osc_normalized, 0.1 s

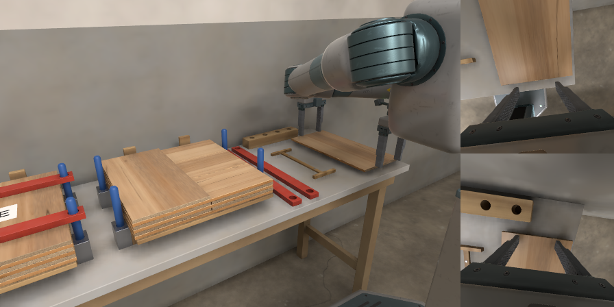R 710 -186 41, -1 0 -100, 4 -100 0, 95. L 313 -205 42, 0 0 -100, 5 -100 0, 96. Base. Camera -341 779 524, 82 -43 -39, -47 -88 -2

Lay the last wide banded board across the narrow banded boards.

[0.039, 0.002, -0.001, 0.000, 0.000, 0.000, -0.49, 0.002, 0.002, 0.000, 0.000, 0.000, 0.000, -0.51, 0.000, 0.000, 0.000]
